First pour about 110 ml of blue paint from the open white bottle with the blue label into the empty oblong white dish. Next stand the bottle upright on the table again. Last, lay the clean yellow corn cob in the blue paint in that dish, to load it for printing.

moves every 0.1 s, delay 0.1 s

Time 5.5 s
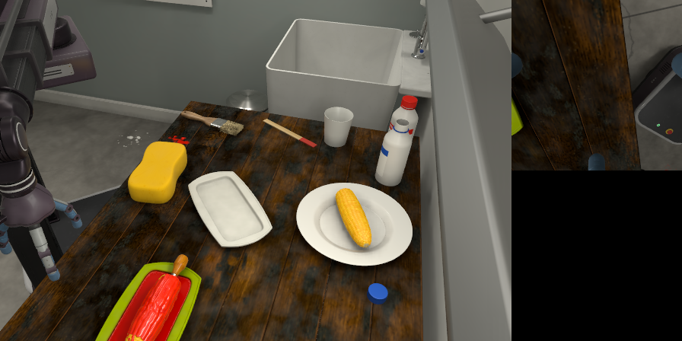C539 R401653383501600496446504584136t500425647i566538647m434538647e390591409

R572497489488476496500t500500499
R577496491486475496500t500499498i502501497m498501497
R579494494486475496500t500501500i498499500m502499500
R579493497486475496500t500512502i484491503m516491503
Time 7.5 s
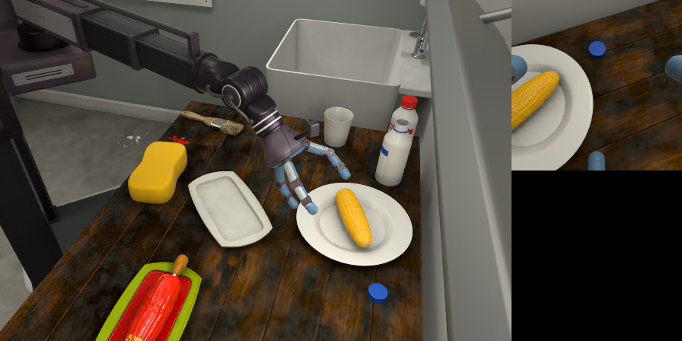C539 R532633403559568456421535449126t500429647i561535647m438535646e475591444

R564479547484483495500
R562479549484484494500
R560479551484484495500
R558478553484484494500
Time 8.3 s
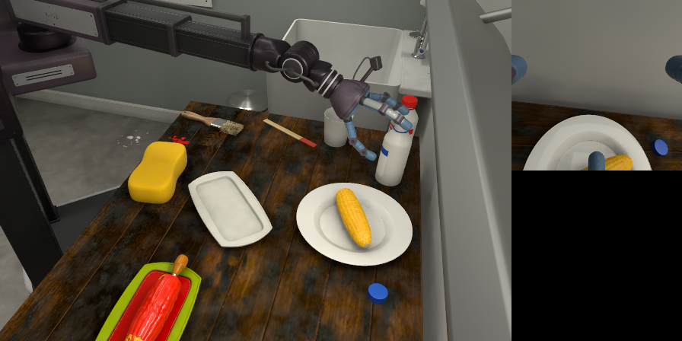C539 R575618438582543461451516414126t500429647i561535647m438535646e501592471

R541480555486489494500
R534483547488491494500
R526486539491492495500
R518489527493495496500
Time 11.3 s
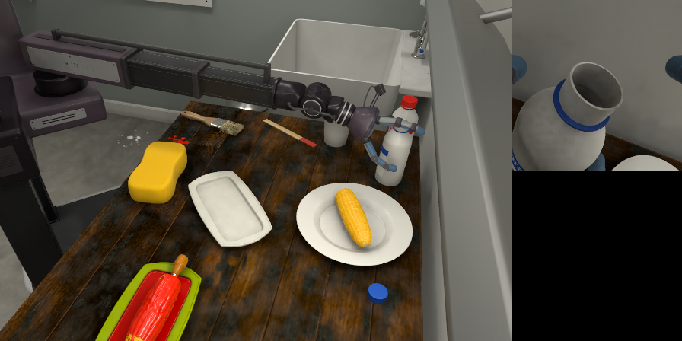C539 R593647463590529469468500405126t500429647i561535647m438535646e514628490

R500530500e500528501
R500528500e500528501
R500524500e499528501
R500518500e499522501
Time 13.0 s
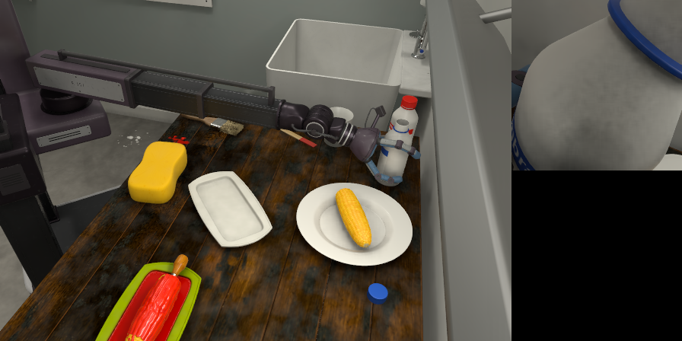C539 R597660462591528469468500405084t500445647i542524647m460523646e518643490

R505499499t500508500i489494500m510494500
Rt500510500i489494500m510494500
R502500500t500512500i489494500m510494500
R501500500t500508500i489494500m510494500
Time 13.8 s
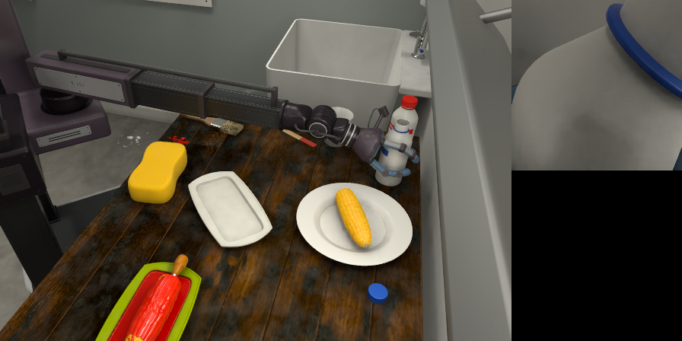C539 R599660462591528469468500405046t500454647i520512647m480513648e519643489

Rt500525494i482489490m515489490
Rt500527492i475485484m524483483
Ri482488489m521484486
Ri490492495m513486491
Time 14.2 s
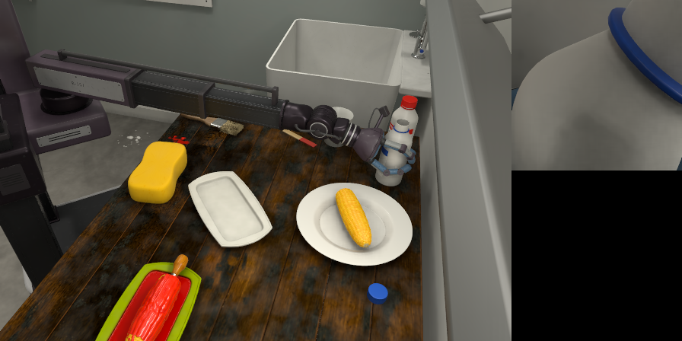C539 R599660462591528469468500405024t500462646i506506638m492510640e520643489

Ri496495500m506487496
hold
R499500501i494493497m505486495
R499495501e499495501
R500487501i492491495m505484494e499487501
R500476500e499478501
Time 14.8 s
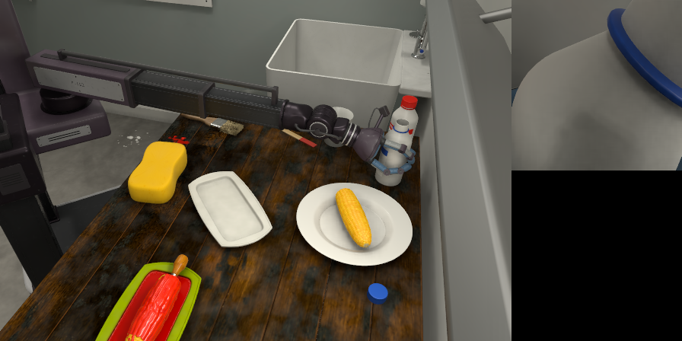C539 R599660462591528469468500405025t500461646i507506640m491510641e520643489

R499468500t500524492i495491497e499473501
R499466500i497492498e499472500
R499469500e499472500
R500476500e501475500
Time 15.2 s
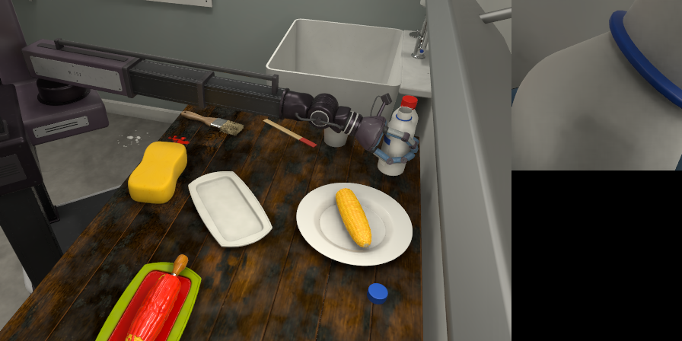C539 R599650462591527469468500405024t500461645i506506640m491509641e519635490

R500486500i498491498m505485495
hold
hold
hold
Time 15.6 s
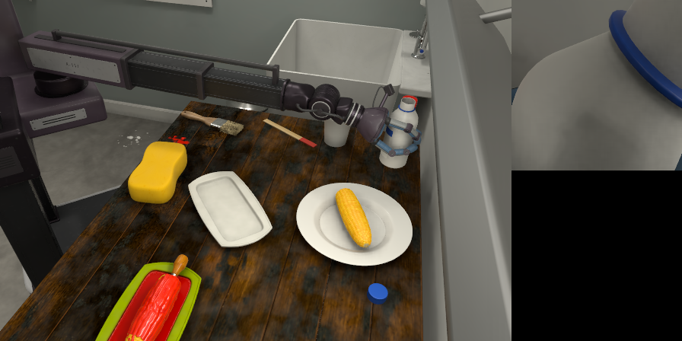C539 R599645462591527469468500405025t500461645i507506641m490509641e520628489

hold
R495500500t500525492i499491498m504484495
R489500500
R478500500501498501500
R467500500501497501500
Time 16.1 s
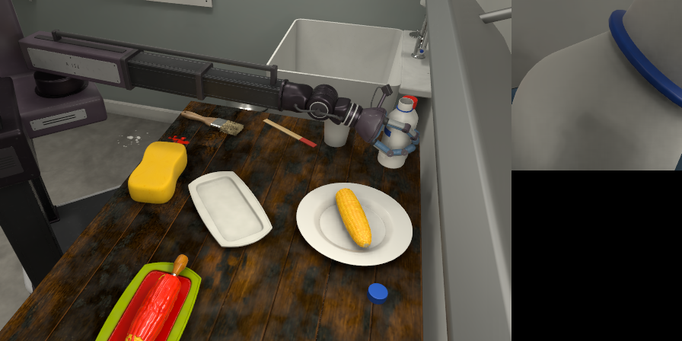C539 R597645462591527469468500405026t500461645i508506641m490509642e518628489

R453500499500495501500
R442500499500495500500t500525491i500491499m503483495
R435500498500494500500
R434501499501494500500
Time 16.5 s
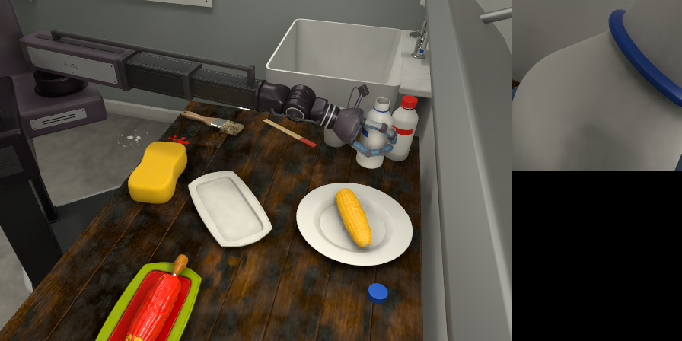C539 R581645461592528474473500404026t500461645i509506641m490508642e504628488

R434501499502494500500
R434501499504495500500
R434501499506495499500
R434501499507496499500
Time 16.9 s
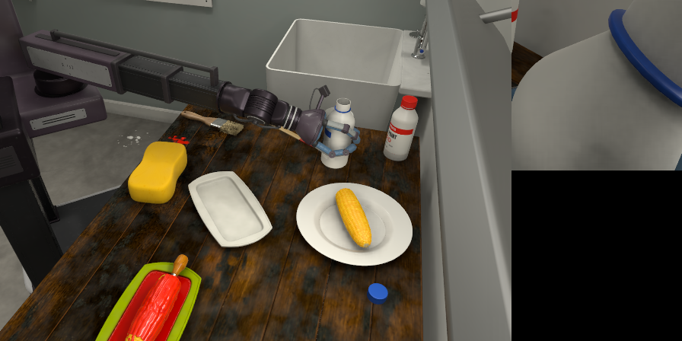C539 R558645462594528481479503402026t500461645i509506642m490508642e481628485

R435501499509496499500
R435501499511497499500i499490497m503485495
R437501499513498499500
R439501499515499499500
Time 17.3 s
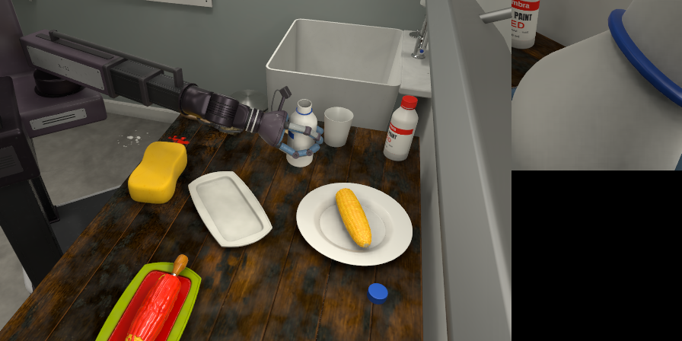C539 R536645462595528488484513402026t500461645i510505642m490508642e459628483

R443502499517499499500
R446502499519500499500i500491499
R452502499520501500500t500525494i484492490m515489490
R457502499521502500500
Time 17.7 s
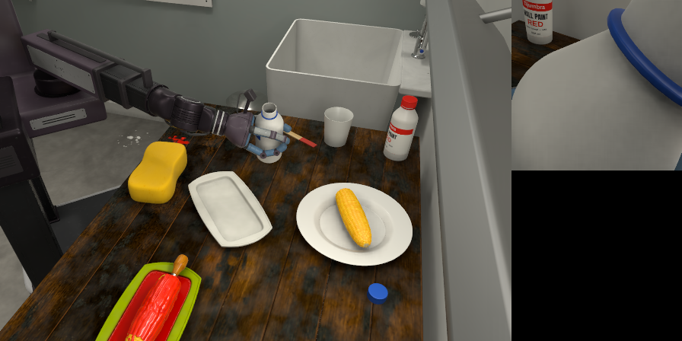C539 R516645462596528494485533407026t500461645i510505642m490508642e439628481

R464501499522503500500
R469501499522504500500
R475501499522504500500
R479502500522504501500
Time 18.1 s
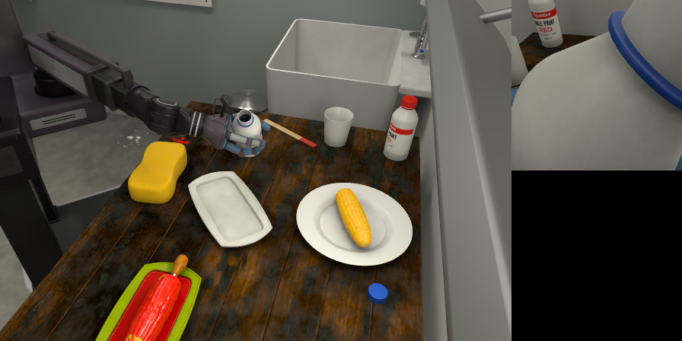C539 R503645461596528498482556419022t500461645i505506639m493509640e427628480

R484502499522505501500
R487502500522505501500
R491501500522506501500
R493501500521506501500
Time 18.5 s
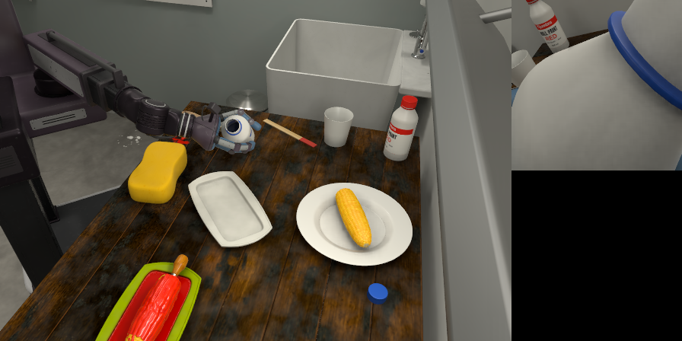C539 R498646461596529500478574437022t500461645i505506639m493509640e421628479

R496501500517505500500
R498501500511503500500
R499501500506502500500
hold
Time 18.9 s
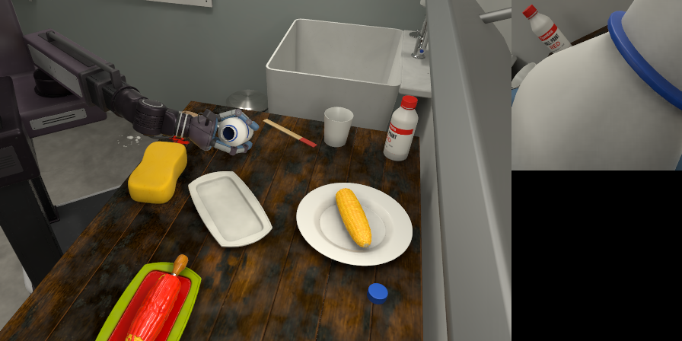C539 R496646461596529500475585453022t500461645i505506639m493510640e420628479

hold
hold
hold
hold
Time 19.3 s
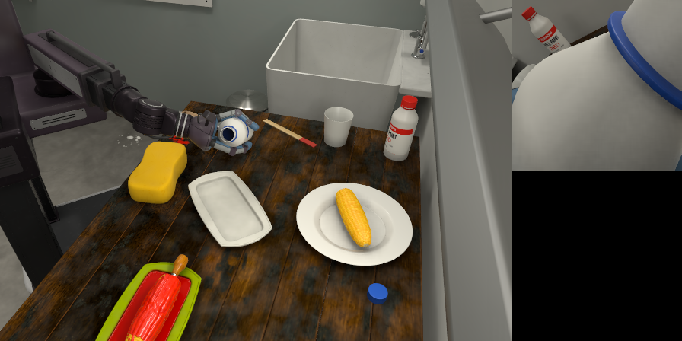C539 R496646461596529500474585454022t500461645i505506639m493510640e420628479

hold
R500502501504501501500
R500504502508502502500
R501507504513503504500
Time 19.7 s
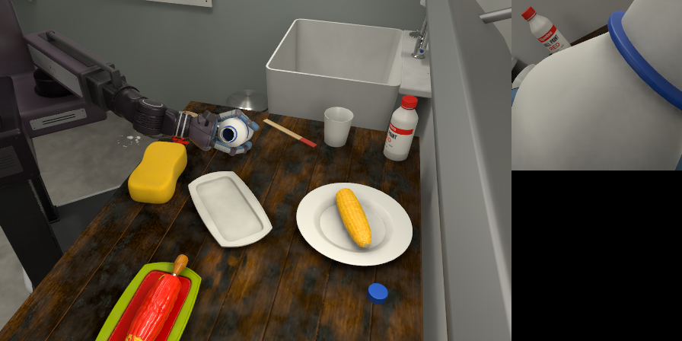C539 R496646461596529500474586456022t500461645i505506639m493510640e420628479

R501509505516505505500
R502511505518506506500
R502511504518507506500
R503511503518507506500
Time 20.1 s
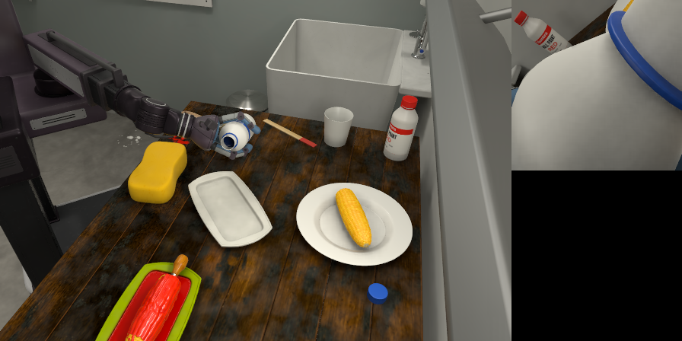C539 R497649463594534500467591474022t500461645i505506639m493510640e421628480

R503510502518507506500
R503509501516506505500
R502508501514505504500
R502506500509504503500
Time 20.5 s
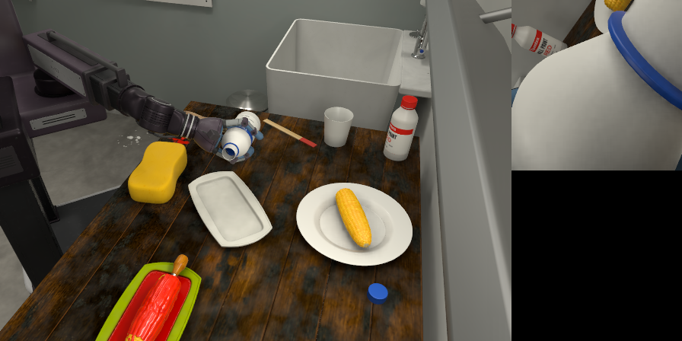C539 R498652464592540500460592495022t500461645i505506639m493510640e423628481

R501504501506503502500
hold
hold
R500501500501500500500
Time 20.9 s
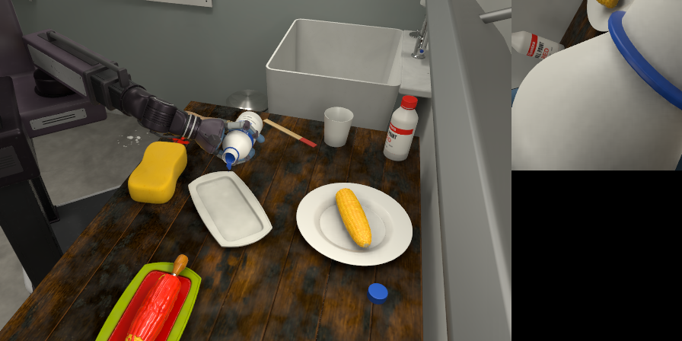C539 R498654464591542500458591503022t500461645i505506639m493510640e424628481

hold
hold
R500502500503501501500
R501503500504502501500
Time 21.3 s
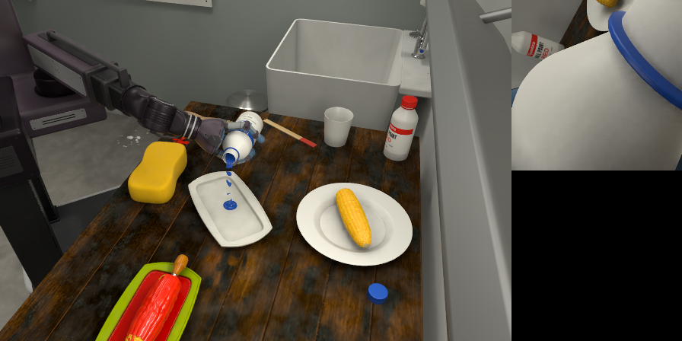C539 R499654464591542500458591504022t500461645i505506639m493510640e424628481

R501503500504502501500
hold
hold
hold
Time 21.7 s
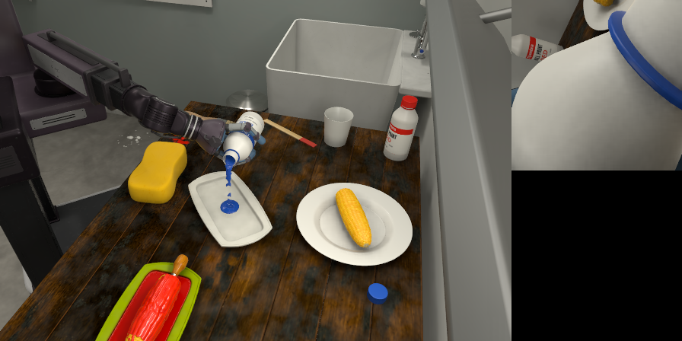C539 R499654464590543500457590508022t500461645i505506639m493510640e425628481

hold
hold
hold
hold
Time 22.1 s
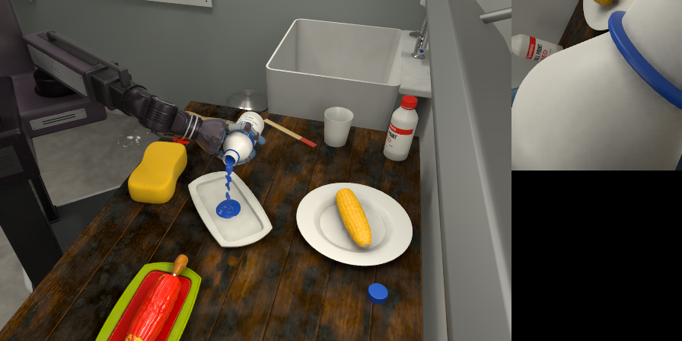C539 R499654464590543500457590508022t500461645i505506639m493510640e425628481

hold
hold
hold
hold
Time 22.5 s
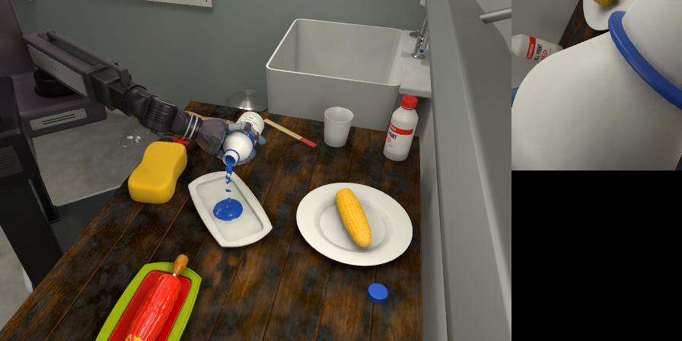C539 R499654464590543500457590508022t500461645i505506639m493510640e425628481

hold
hold
hold
hold
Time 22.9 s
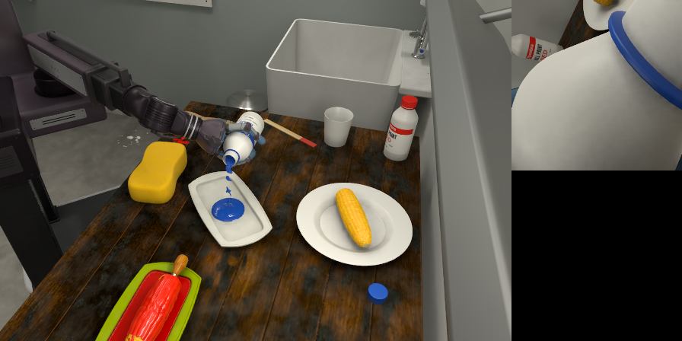C539 R499654464590543500457590508022t500461645i505506639m493510640e425628481

hold
hold
hold
hold
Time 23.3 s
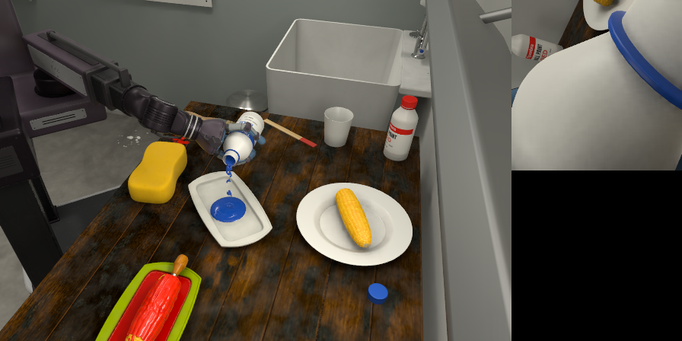C539 R499654464590543500457590508022t500461645i505506639m493510640e425628481

hold
hold
hold
hold
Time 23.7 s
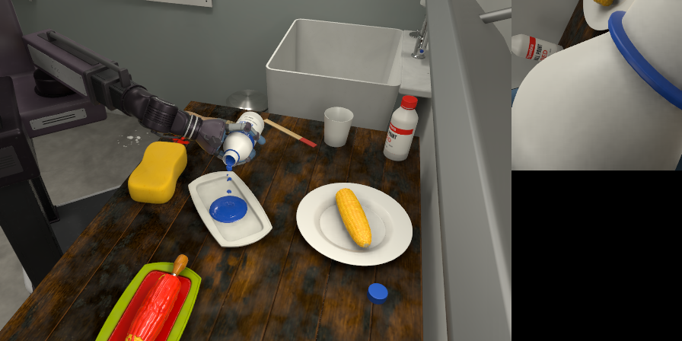C539 R499654464590543500457590508022t500461645i505506639m493510640e425628481

hold
R500501500501500500500
R500501500502501500500
hold
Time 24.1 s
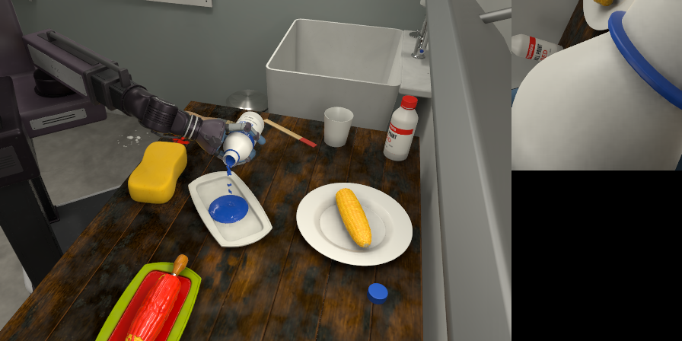C539 R499654464590543500457590508022t500461645i505506639m493510640e425628481

hold
hold
R500502500501500500500
R500502500503501501500
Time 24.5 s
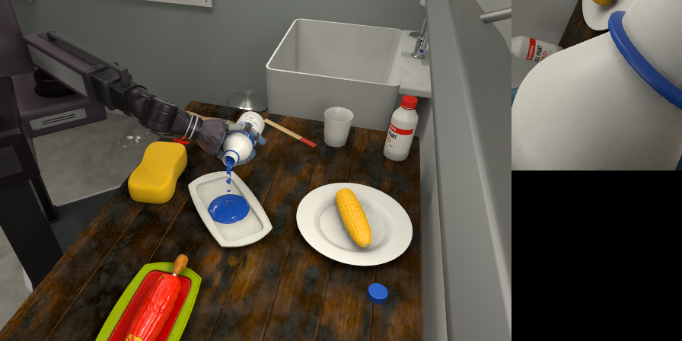C539 R499654464590543500457590510022t500461645i505506639m493510640e425628481

hold
hold
hold
hold
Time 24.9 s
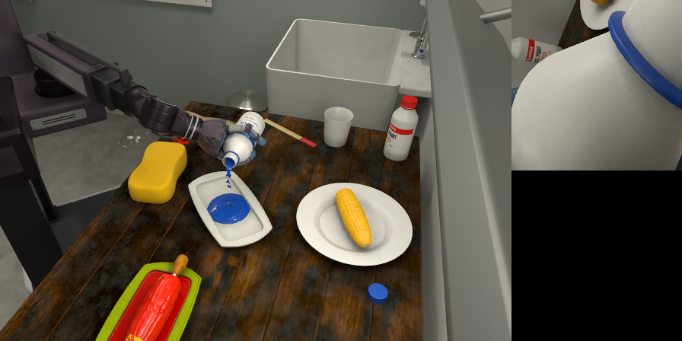C539 R499655464590544500457589512022t500461645i505506639m493510640e425628480

hold
R501501500502501501500
R501502499503502501500
hold
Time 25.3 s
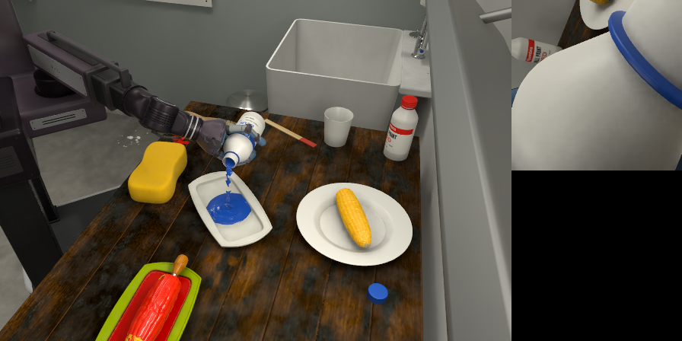C539 R499655464590544500457589513022t500461645i505506639m493510640e425628480

hold
hold
hold
hold
